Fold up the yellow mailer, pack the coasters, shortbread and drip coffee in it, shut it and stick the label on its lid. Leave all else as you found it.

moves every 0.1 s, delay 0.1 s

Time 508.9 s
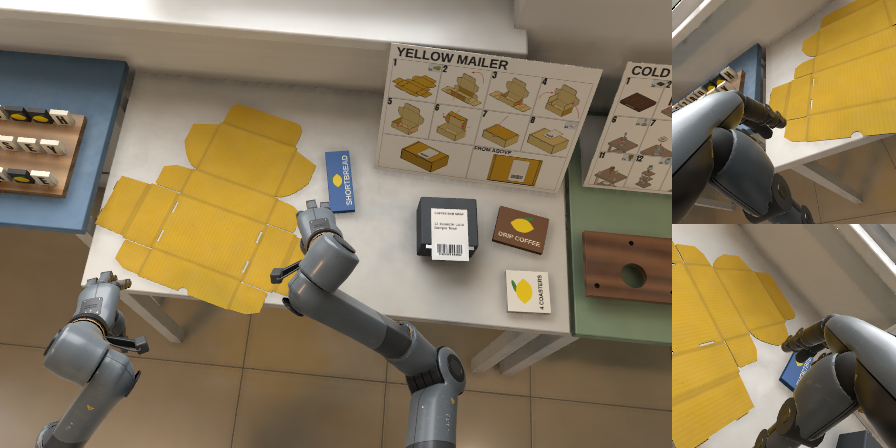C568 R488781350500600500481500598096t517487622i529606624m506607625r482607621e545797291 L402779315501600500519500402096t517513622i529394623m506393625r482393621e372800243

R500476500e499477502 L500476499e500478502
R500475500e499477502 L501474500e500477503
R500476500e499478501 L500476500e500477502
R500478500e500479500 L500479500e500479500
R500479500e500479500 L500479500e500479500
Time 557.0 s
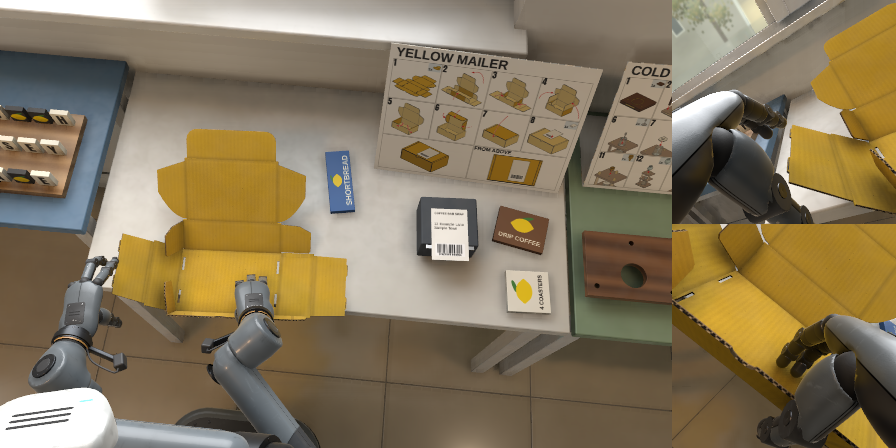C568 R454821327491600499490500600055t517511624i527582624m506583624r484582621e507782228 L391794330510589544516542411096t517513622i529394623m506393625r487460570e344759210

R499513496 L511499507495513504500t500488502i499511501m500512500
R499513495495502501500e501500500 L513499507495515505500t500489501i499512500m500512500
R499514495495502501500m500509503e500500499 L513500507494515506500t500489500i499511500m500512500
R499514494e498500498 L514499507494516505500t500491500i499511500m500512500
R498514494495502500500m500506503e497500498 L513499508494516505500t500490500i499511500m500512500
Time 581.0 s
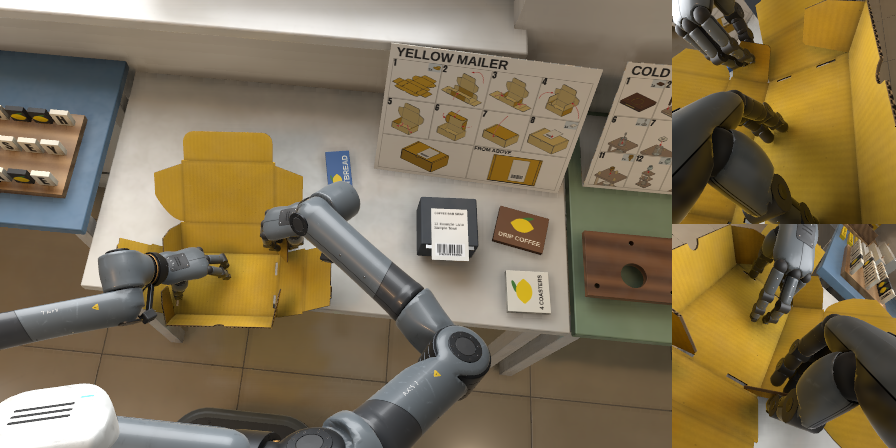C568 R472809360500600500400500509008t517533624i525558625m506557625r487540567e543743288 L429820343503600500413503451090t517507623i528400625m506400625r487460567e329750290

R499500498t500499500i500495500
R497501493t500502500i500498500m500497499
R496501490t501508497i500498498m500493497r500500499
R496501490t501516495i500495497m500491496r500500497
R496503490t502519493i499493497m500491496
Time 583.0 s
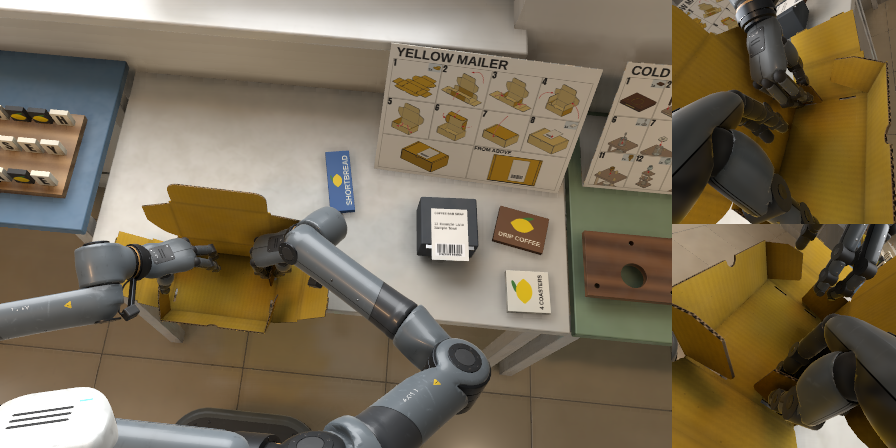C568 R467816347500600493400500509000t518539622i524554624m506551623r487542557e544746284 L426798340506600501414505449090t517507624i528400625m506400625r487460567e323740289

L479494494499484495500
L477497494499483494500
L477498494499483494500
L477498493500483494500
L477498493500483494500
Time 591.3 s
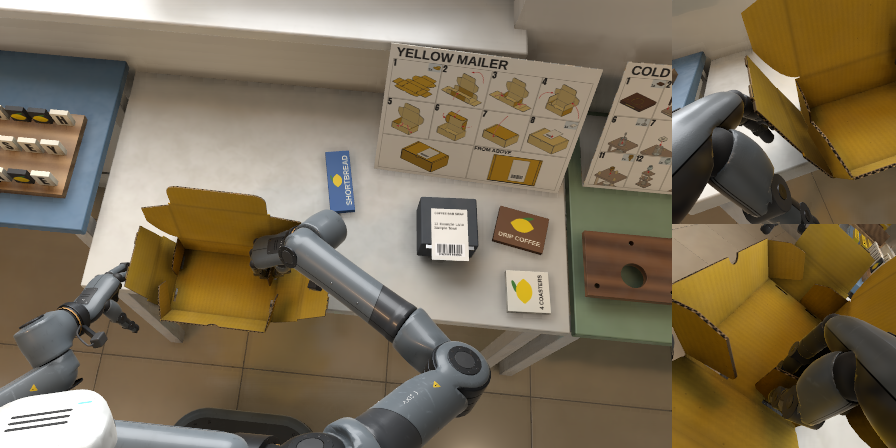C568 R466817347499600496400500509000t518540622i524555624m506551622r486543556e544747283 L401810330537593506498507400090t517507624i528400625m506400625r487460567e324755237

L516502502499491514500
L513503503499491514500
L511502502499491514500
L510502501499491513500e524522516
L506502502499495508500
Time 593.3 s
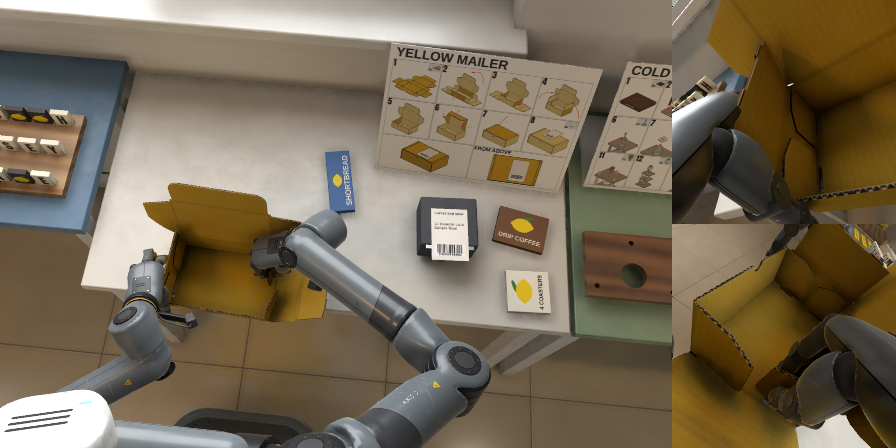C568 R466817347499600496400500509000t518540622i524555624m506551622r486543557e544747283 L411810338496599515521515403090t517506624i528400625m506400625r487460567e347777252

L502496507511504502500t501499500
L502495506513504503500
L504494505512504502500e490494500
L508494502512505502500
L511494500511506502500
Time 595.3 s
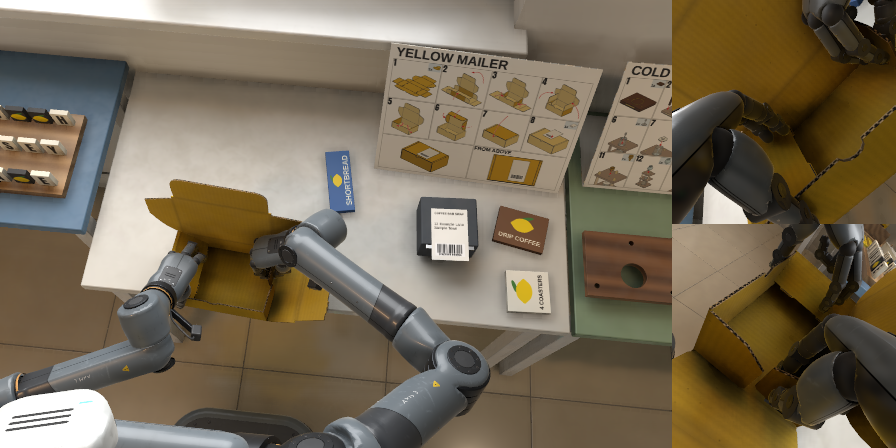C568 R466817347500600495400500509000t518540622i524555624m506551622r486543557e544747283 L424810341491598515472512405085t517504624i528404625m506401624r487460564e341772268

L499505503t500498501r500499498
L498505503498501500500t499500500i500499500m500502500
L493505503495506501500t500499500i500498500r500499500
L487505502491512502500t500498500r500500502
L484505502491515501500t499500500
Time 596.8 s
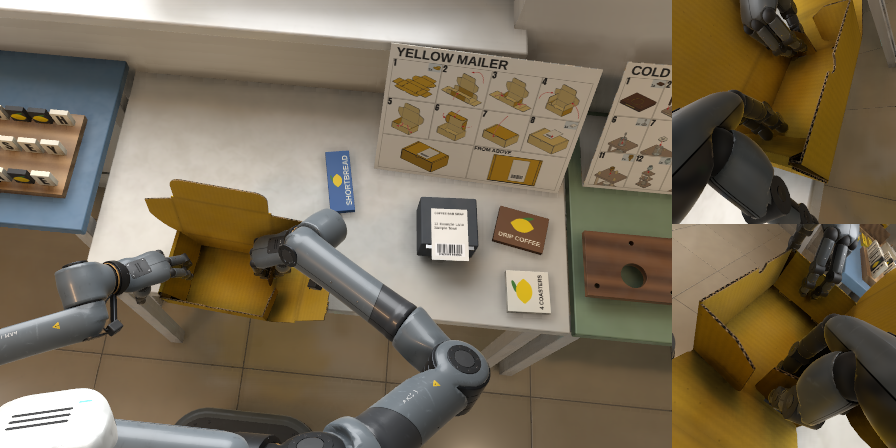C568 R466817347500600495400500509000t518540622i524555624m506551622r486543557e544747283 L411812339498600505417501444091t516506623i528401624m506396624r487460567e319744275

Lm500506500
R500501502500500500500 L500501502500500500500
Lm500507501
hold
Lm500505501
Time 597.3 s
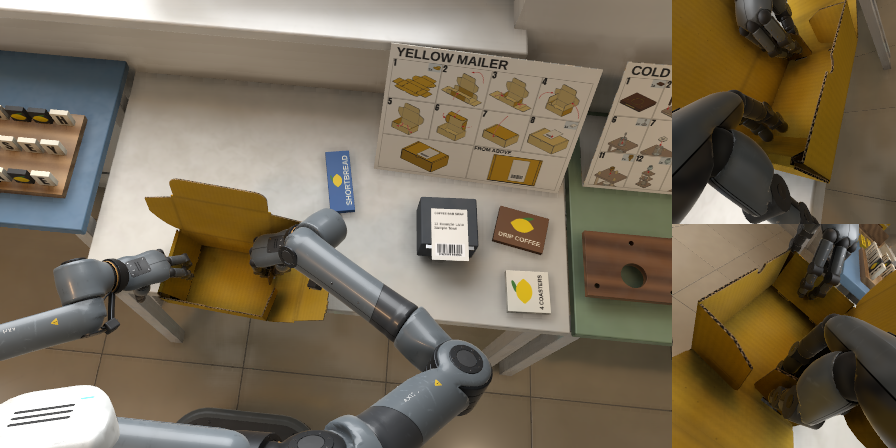C568 R466817347499600496400500509000t518540622i524555624m506551623r486543557e544747283 L411812339499600505416502446090t516506624i528400625m506399624r487460567e318743276

hold
R501507500498500500500 L499502501499501500500
R500512500496500500500 L496502501500505500500
R500516500495500499500 L494503501501510500500m500505500
R501515501496500499500 L495504504502514500500
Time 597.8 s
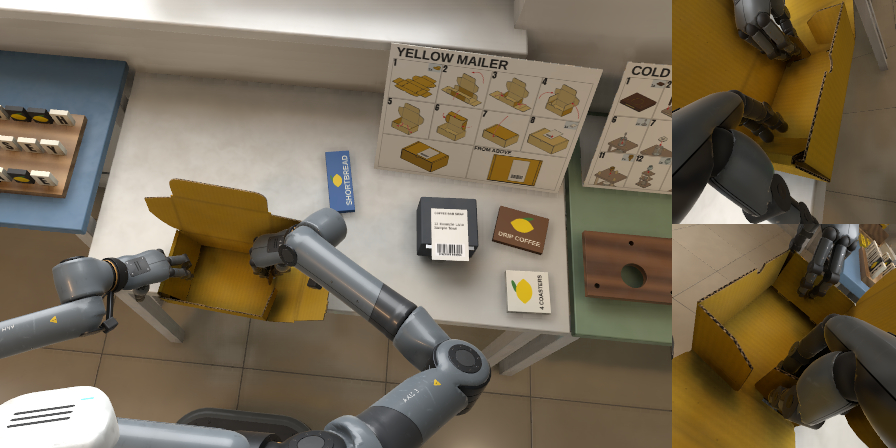C568 R466817347499600494400500509000t518540622i524555624m506551623r486543557e543747284 L411812339499600505414502449090t516506624i528400625m506400625r487460567e318741276

L498505509503516500500
L499505511504517500500
L500505511505517501500m500503501
L501505511507516501500m500501501
L502505511509515501500
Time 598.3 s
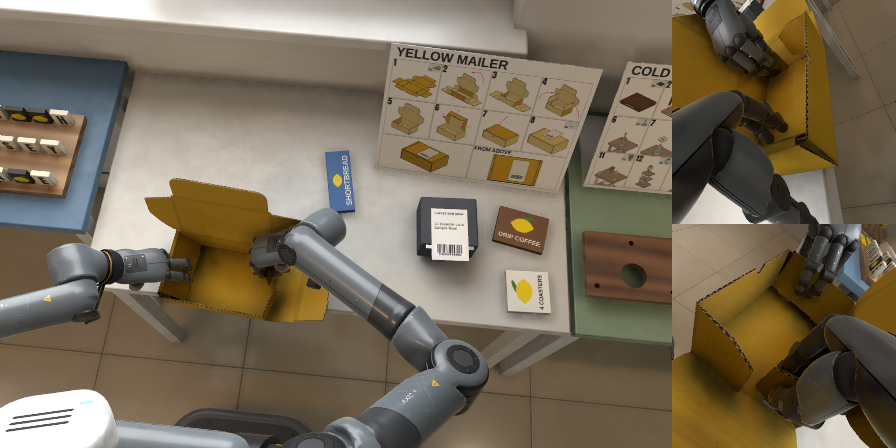C568 R466817347499600494400500510000t518540622i524555624m506551622r486543557e543747284 L410813342501599513403505477088t516506624i528400625m506403624r487460567e318734284

L503505511510514502500m500500501
L504505512511513502500m500499500
L504505512511513502500
R502514501 L504504510510512501500m500499500
L502503507505507501500m500499500
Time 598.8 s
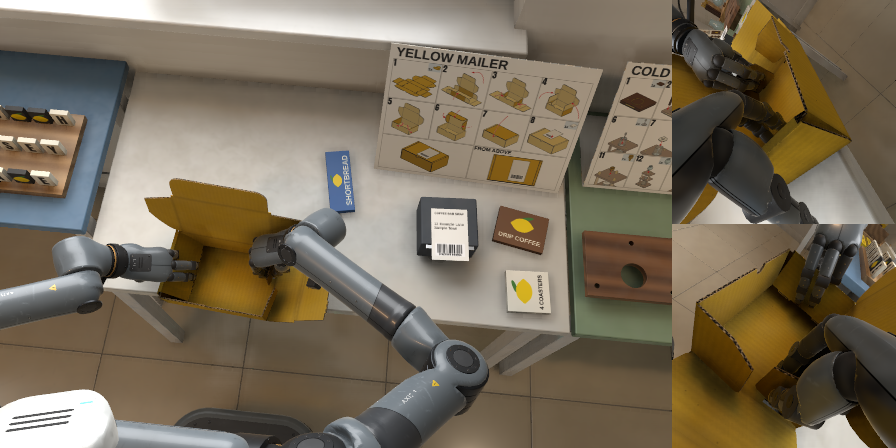C568 R466817347499600494400500509000t518540622i524555624m506551622r486543557e543747284 L412814348505594532400503505089t516506624i528400625m506402625r487460567e320733288

Lm500498499
hold
Lm500499500
Lt501497500m500508500
Lt502488501
L500502503500500500500t503483503m500505502
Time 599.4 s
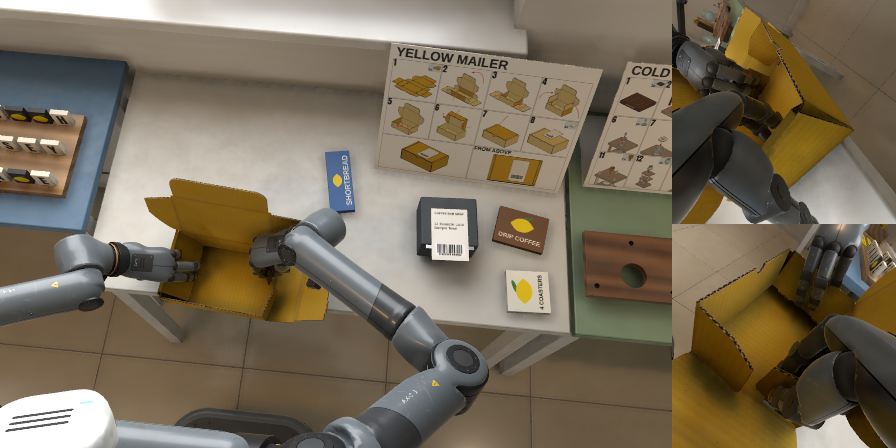C568 R466817347499600494400500509000t518540622i524555624m506551622r486543557e543747284 L413815349506593537401502512089t516506624i529399624m506401625r487460567e320733289

Lt502484502i500504500m500505501
Lt502485501i499507501
Lt502484500
Lt502484499
Lt502485499
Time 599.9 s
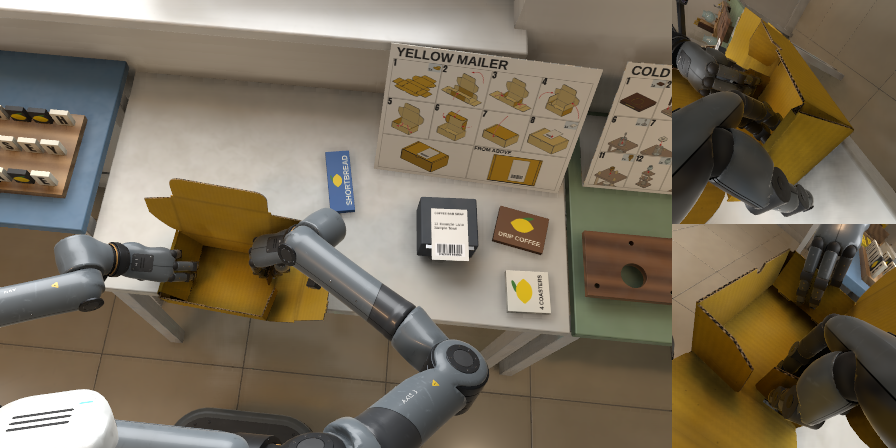C568 R466817347499600494400500509000t518540622i524555624m506551622r486543557e543747284 L413815349506593537401502512060t520483626i528404625m506408625r487460567e320733289

Lt502485498m500503501
Lt502486498
Lm500503501
Lt501494498
hold
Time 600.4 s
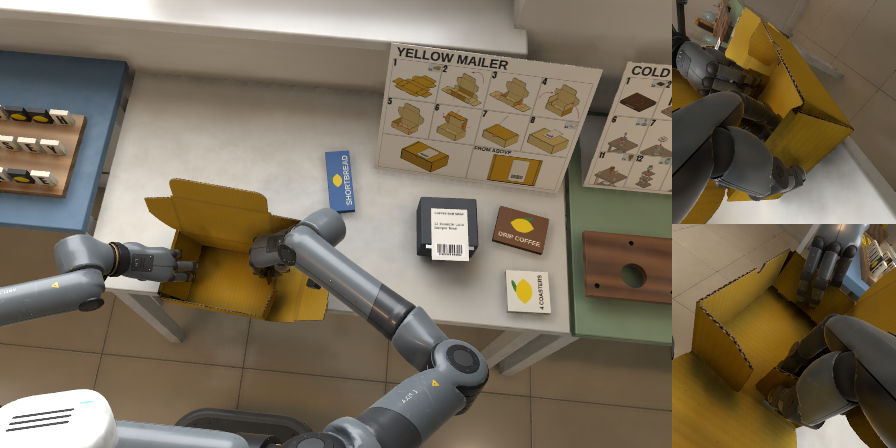C568 R466817347499600494400500509000t518540622i524555624m506551622r486543557e543747284 L413815349506593537401502512038t523461624i528405625m506409626r487460567e320733289

Lt500498499i500504500m500508499
Lt500497499i499508501
hold
Li499508501
Li499508500
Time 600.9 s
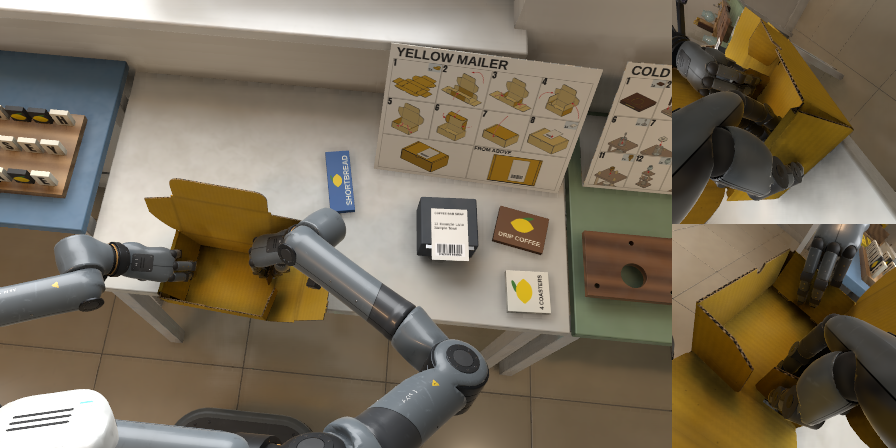C568 R466817347499600494400500509000t518540622i524555624m506551622r486543557e543747284 L413815349506593537401502512030t523459623i527411626m506414626r487460567e320733289

Li499508500m500504500
Li499508500m500504500
Li499508500m500504500
Li499508500m500505499
hold
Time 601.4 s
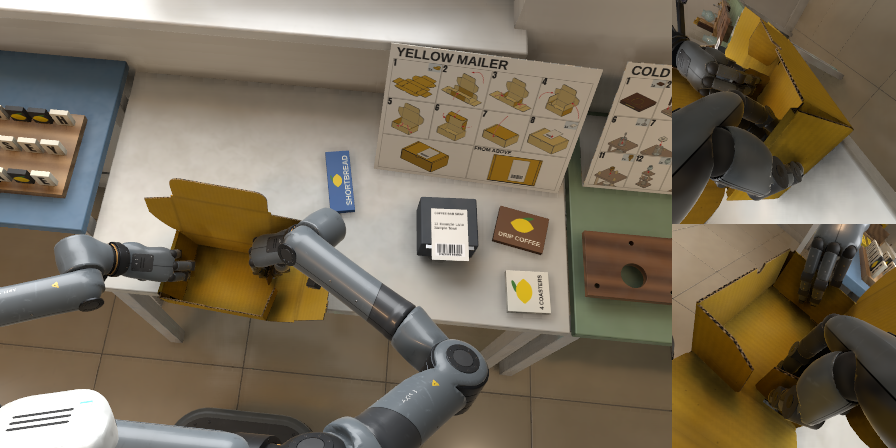C568 R466817347499600494400500509000t518540622i524555624m506551622r486543557e543747284 L413815349506593537401502512024t523459623i527417626m506418626r487460567e320733289

hold
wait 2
L500502502
L500502501
hold
hold
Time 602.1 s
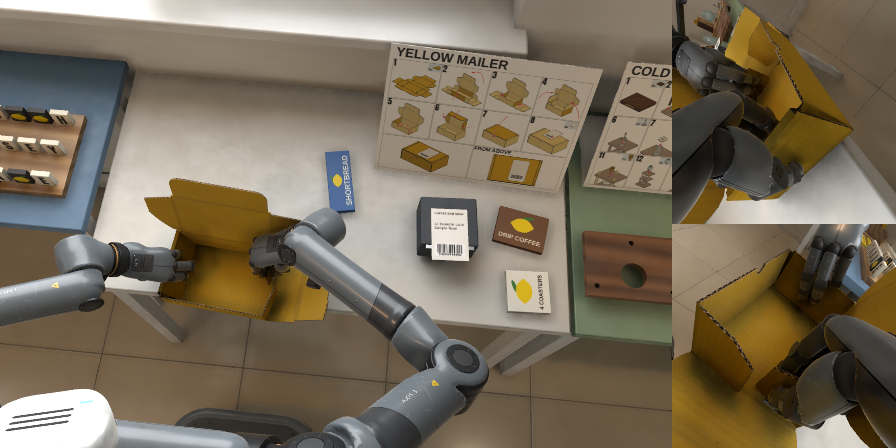C568 R466817347499600494400500509000t518540622i524555624m506551622r486543557e543747284 L413815349506593537401502512022t523459623i526420626m506421625r487460567e320733289

L498502502499502496500t494505501i499508499
L497502501499503492500t495494497i499514497m500506498r500500498
L495502502499503491500t498483493i498518496m500511497r500500497
L495502503498503492500t502473486i498521494m500516495r500500497
L497501503499502495500t504473484i498520494m500514495r500500497
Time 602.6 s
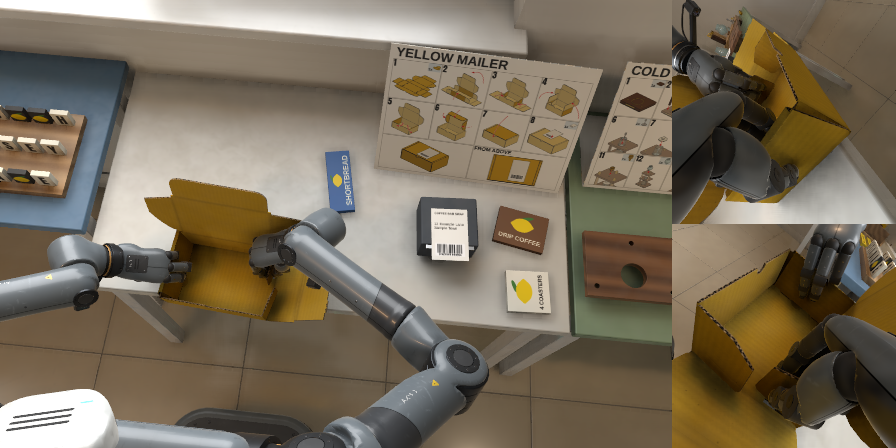C568 R466817347499600494400500509000t518540622i524555624m506551622r486543557e543747284 L412815348516592536402512515012t518456621i526428625m506427623r487460565e319729290

Lt504475485i498520494m500514495r500500497
Li498520494m500514495r500500497
Lt505476486r500500497
L500500503r500500497
hold
Lr500499497
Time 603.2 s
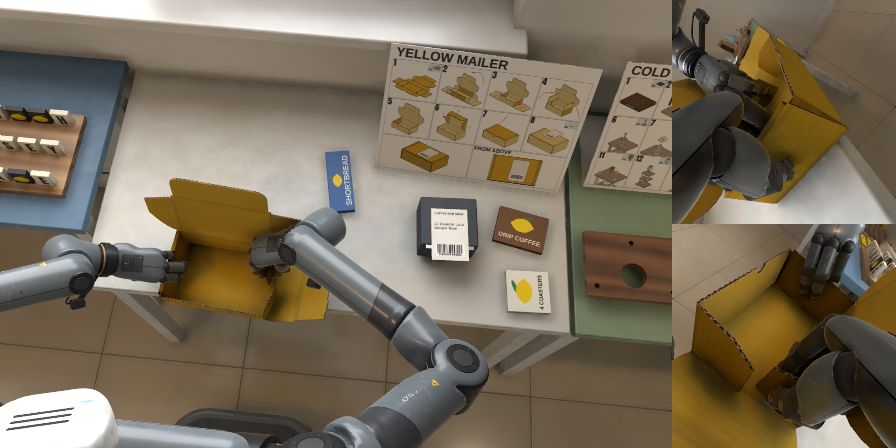C568 R466817347499600494400500509000t518540622i524555624m506551622r486543557e543747284 L412815348521591535403516517007t517452620i526430624m506429623r487460560e319728291

hold
hold
L500500502500498505500m500514495r500499499
L501500501500497510500
L502499501501496510500
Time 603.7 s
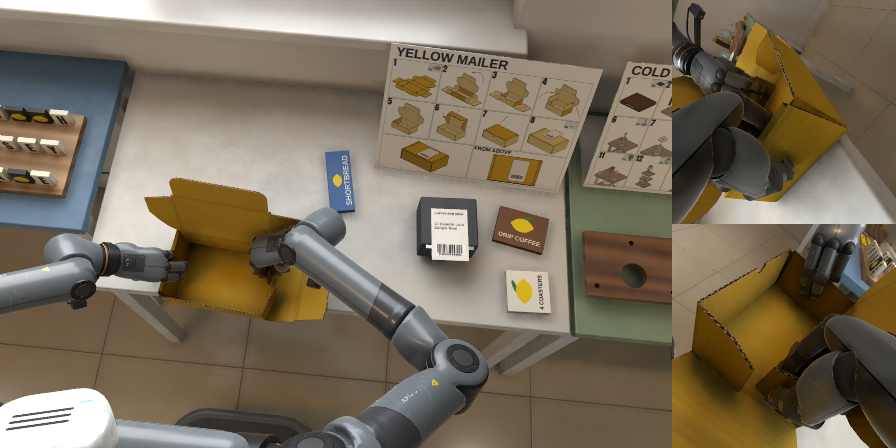C568 R466817347499600494400500509000t518540622i524555624m506551622r486543557e543747284 L412815349513593535401509515007t517453620i526430624m506429623r487458557e320727292

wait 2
Lt505478487i499517495m500511496r500499500
L499501502t505475485i498519494m500513496
Lt505479488i499517495m500510496r500499499
Lt504481490i499515496m500509497
Lt505478487i499517495m500511496
Lt505474485i498519494m500513496
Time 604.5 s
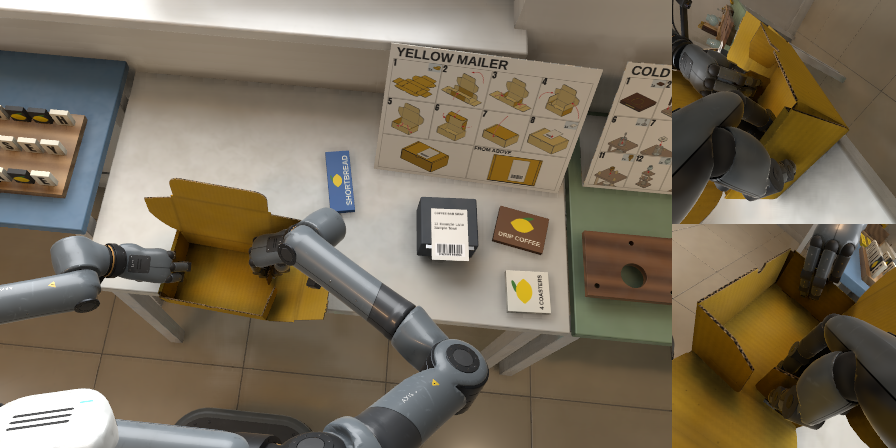C568 R466817347499600494400500509000t518540622i524555624m506551622r486543557e543747284 L412815349509593537401504512007t518454621i526430624m506429623r486457556e320729291

L499501502499501499500r500500501
L498501502499502495500t505473485i498520494m500514496
L496502503498503492500m500514495
L497502504499503491500
L498500503
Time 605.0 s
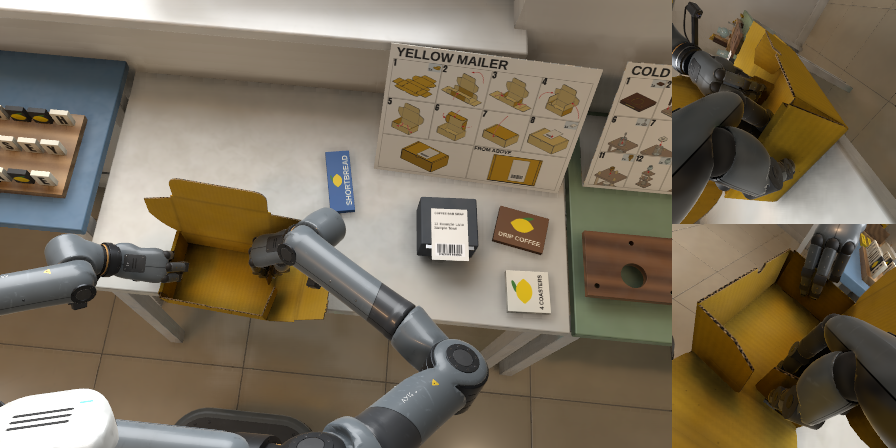C568 R466817347499600494400500509000t518540622i524555624m506551622r486543557e543747284 L412815349518592535402513516005t517452620i525431624m506430623r486457557e320725293

L499500502499500498500
L500500502
L500500502
hold
hold
L500501502499500501500t505479488i499517495m500513495
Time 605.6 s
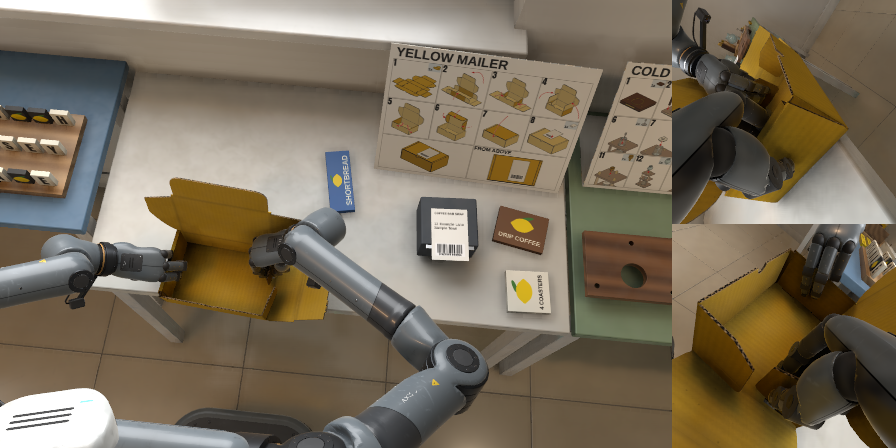C568 R466817347499600494400500509000t518540622i524555624m506551622r486543557e543747284 L412815349521591535403516517004t517451620i525432624m506430623r486457557e320725293

L501503502494500504500t505484492i499514496m500510496
L503505503490499507500t504488494i499512497m500509497
L504508503488498508500t503492496i499510497m500506498
L504511503487498509500i499509498m500505499
L504514503486498510500t501489495m500503500
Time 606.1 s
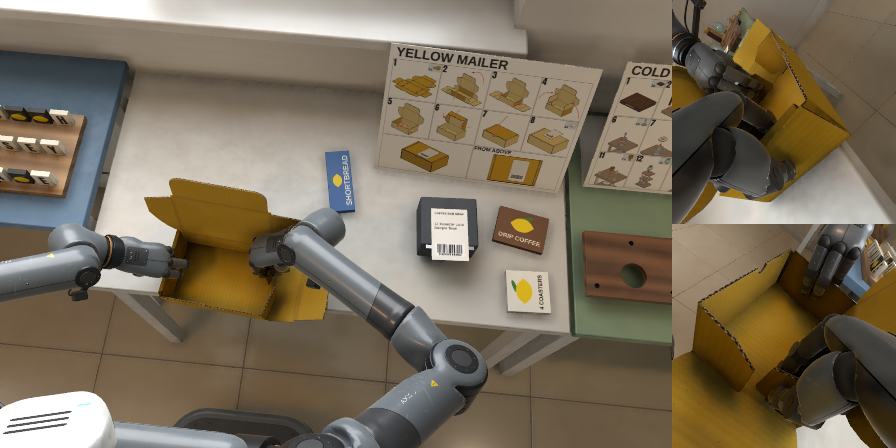C568 R466817347500600495400500509000t518540622i524555624m506551622r486543557e543747284 L412815349512596524401509514006t518454621i525433624m506431623r486458554e322724297

R502514500 L504516504486498510500t501488495
hold
L501518502492500505500t502487495
L501517500
L501516500
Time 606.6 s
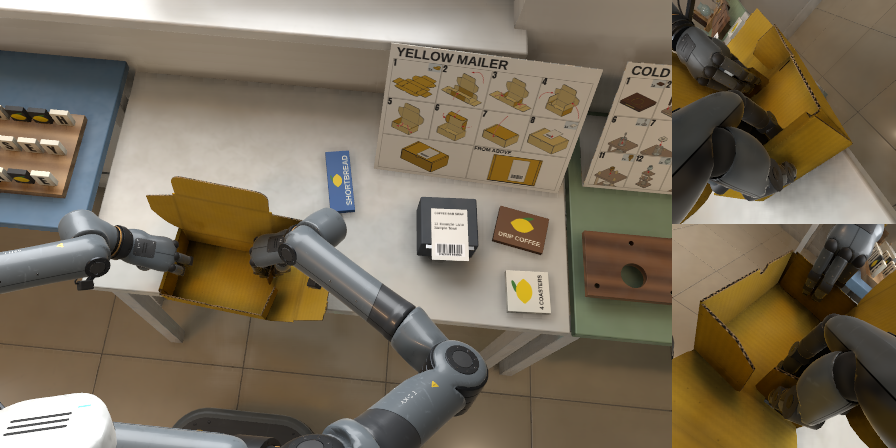C568 R466817347499600495400500510000t518540622i524555624m506551622r486543557e543747284 L413814349504599515401502511006t516456622i525435624m506432623r486459552e325724301

L501516500494500503500
Lt502488495
R500514500 L500516499
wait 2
Rt503524489i499487495m500489495
R501513500t501507498i500496499m500497499
Rt500499500i500501500m500501500
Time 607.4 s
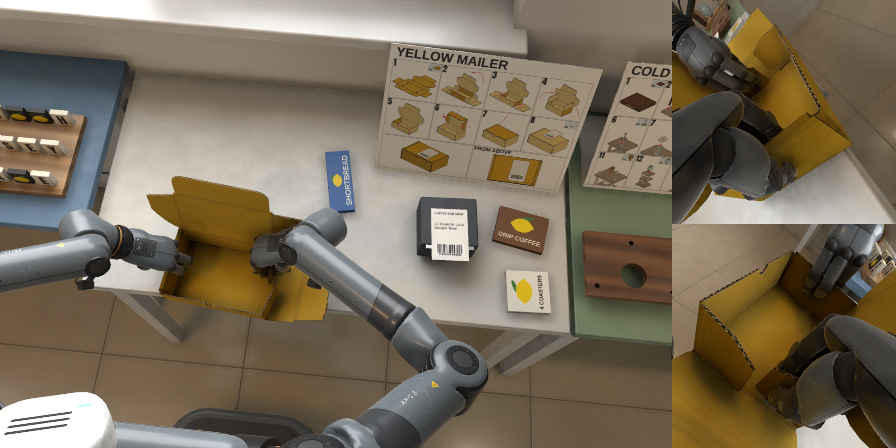C568 R466817347499600494400500510000t518540622i524555624m506551622r486543557e543747284 L413814349504599515401502511006t516456622i525435624m506432623r486459552e325724301

R500512500t500499500i500501500m500501500
Rt500499500i500502500m500502500
R501509500t500499499i500503500m500503500
Rt500495500i501507500m500509501r500499504
Rt499487500i501512500m500515501r500499505
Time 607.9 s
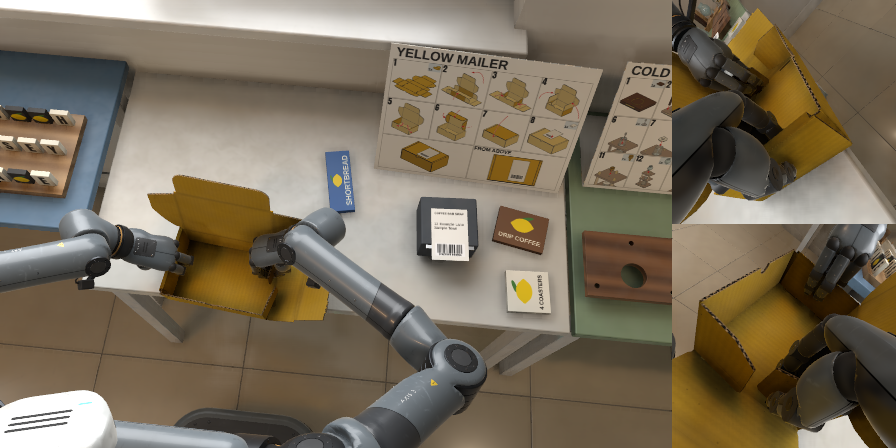C568 R466818347500600494400501509003t518536623i524558624m506554622r486543555e543748284 L413814350504599515401502511006t516456622i525435624m506432623r486459552e325724301

R501508500t499481500i501514500m500517501r500498510
R501507500t499482500m500513501
Rt499487499m500507501r500498513
R501503503499500501500t499493500r500499506
R501501503r500500502
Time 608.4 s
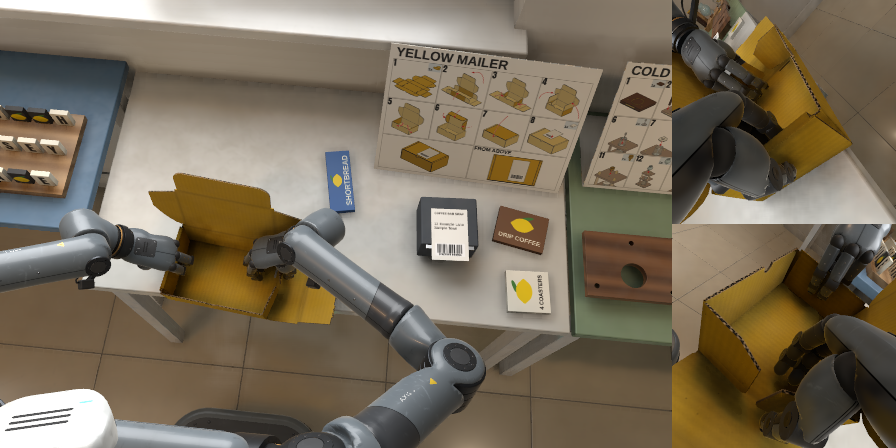C568 R466819347500600492400501509041t517515622i526573624m506572624r487540567e542748284 L413814350504599515401502511006t516456622i525435624m506432623r486459553e325724301

Rt500499501r500500498
R501501503t500501501
Rt500503501
R500501503500500500500t500504500
Rt500504500
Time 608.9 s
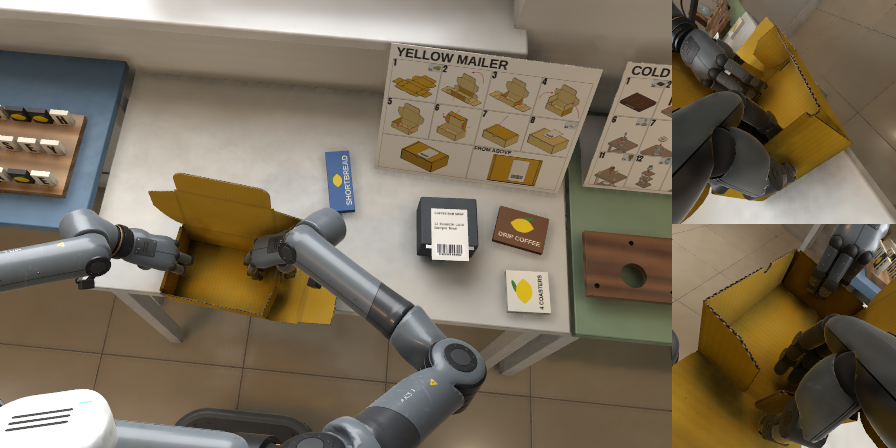C568 R466819347500600492400501509041t516515624i526573624m506573624r487540567e543748284 L413814350504599515401502511006t516456622i525435624m506432623r486459553e325724301

R500501502t500504500
hold
R500501502
hold
R500500503
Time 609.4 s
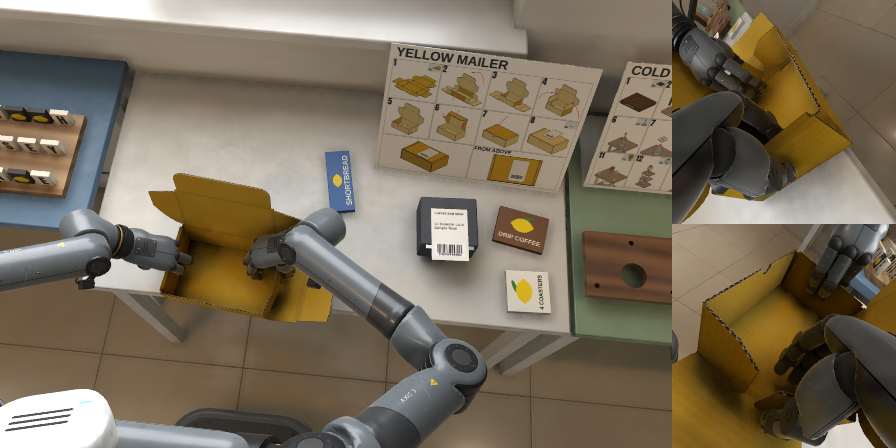C568 R466818347500600493400501509037t516519624i526573624m506573624r487540567e543748284 L413814350504599515401502511006t516456622i525435624m506432623r486459553e325724301

hold
R501501503500501500500
R501501502
R500498502t500501500
R500494502500501500500
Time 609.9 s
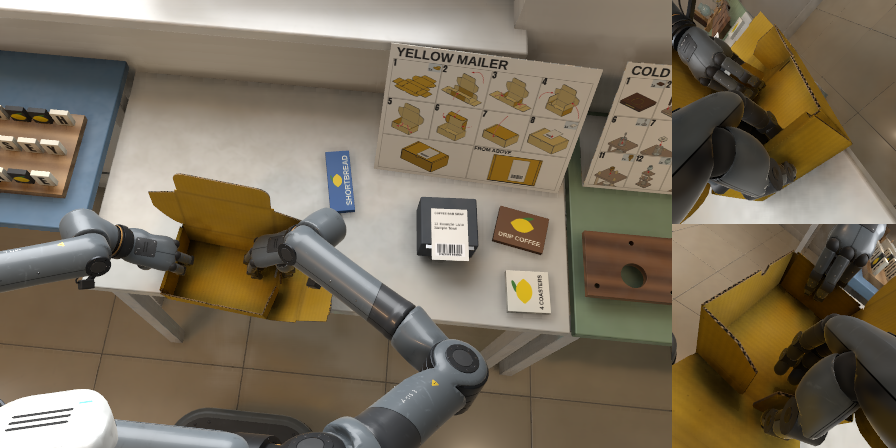C568 R466818347500600493401501510037t516519624i526573624m506573624r487540567e543747284 L413814350504599515401502511006t516456622i525435624m506432623r486459553e325724301

R501485501502505500500
R501478500503509500500
R501476500503511500500
R501477500502512500500
R502484498501514500500
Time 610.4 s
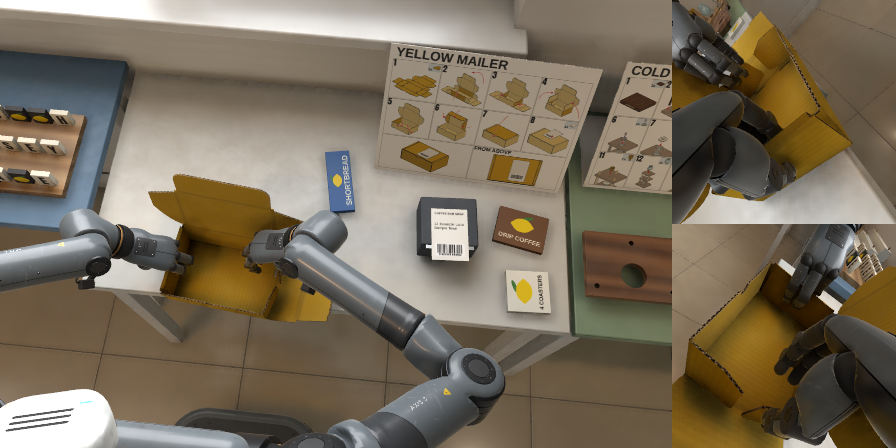C568 R466806346500600498403500524036t517520624i526573624m506573624r487540567e548744280 L413814350504599515401502511006t516456622i525435624m506432623r486459553e325724301

R504492497500517500500
R506497497500518500500
R506499497500518500500
R506500497499518500500
R506500496499518500500
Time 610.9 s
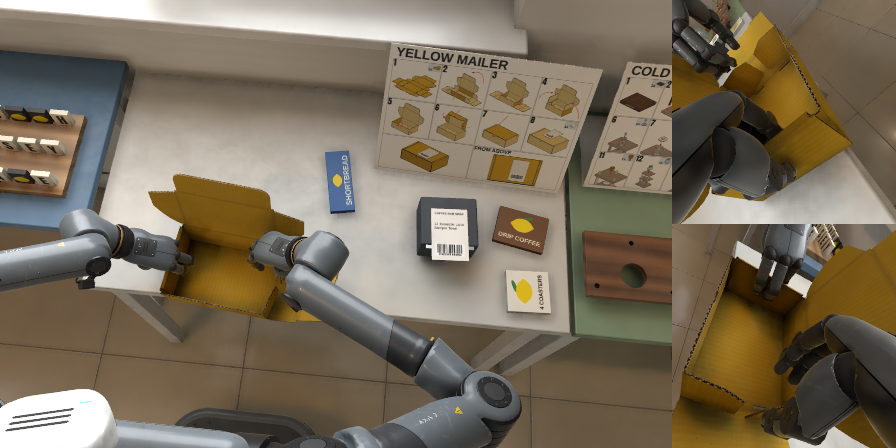C568 R469802343499600499416500554036t517520624i526573624m506573624r487540567e553743271 L413814350504599515401502511006t516456622i525435624m506432623r486459553e325724301

R506500497500518500500
R506501497500519500500
R505501497499519500500
R505501498499518500500
R505502499500518500500
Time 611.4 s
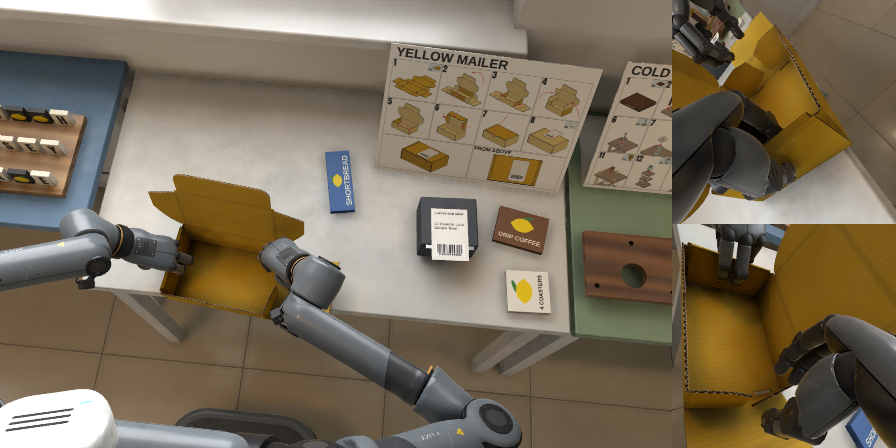C568 R472801340499600499440500580036t517520624i526573624m506573624r487540567e553748262 L413814350504599515401503511006t516456622i525434624m506432623r486459553e325724301

R504502499500518500500
R504503499499518500500
R504504500499518500500e492513493
R503504501500518499500e491514495
R502504501500518499500
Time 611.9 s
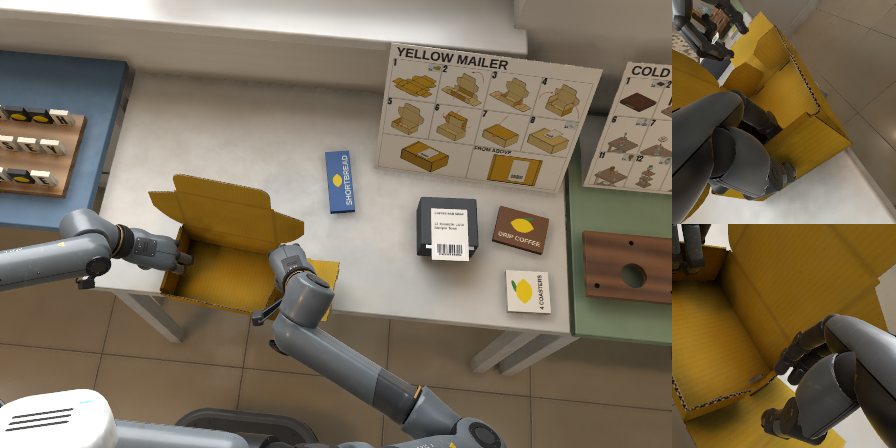C568 R474802339498600500472500596036t517520624i526573624m506573624r487540567e550756255 L413814350504599515401502511006t516456622i525435624m506432623r486459553e325724301

R502505501499518500500
R502505502499518500500
R503505502499519500500
R502505501500519500500
R502505502500518499500
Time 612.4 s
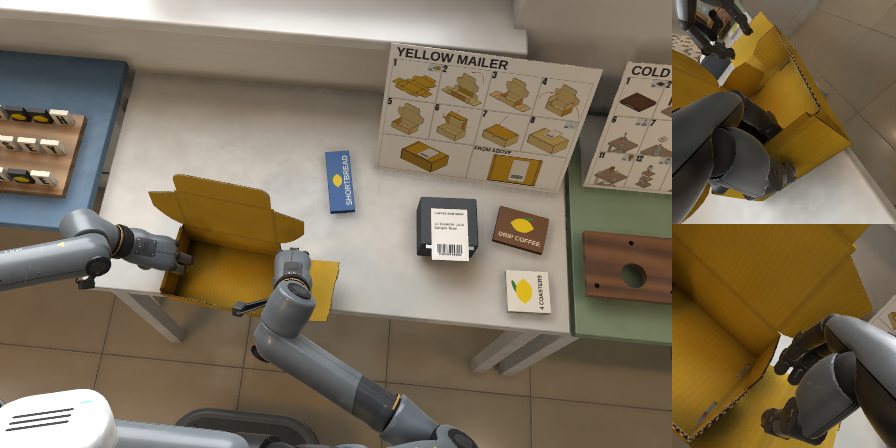C568 R476803338498600500507500600036t517520624i526573624m506573624r487540567e543764253 L413814350504599515401502511006t516456622i525434624m506432623r486459553e325724301

R502507502499517499500
R501515502499514500500
R499522502500511500500e489508499
R494520504500507500500
R487514506500503500500
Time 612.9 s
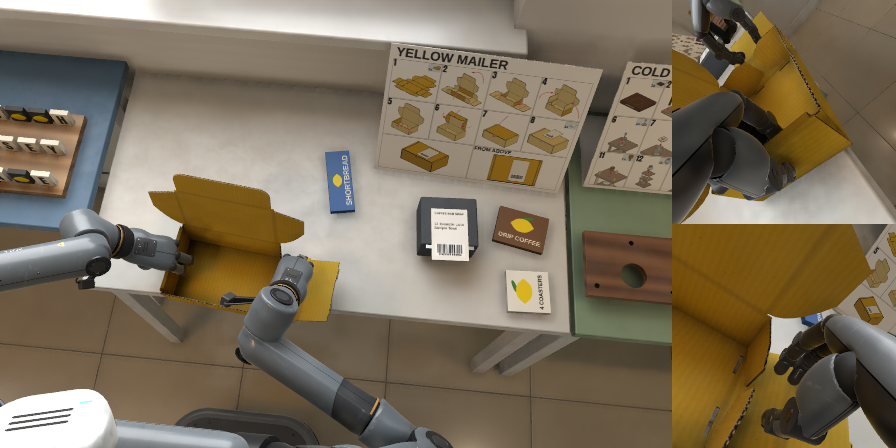C568 R476810338499600501534500594036t517520624i526573624m506573624r487540567e535771253 L413814350504599515401502511006t516456622i525434624m506432623r486459553e325724301

R482508506
R481504506
R488502505499500500500
R497500503499499500500
R508490500500495500500t501500500
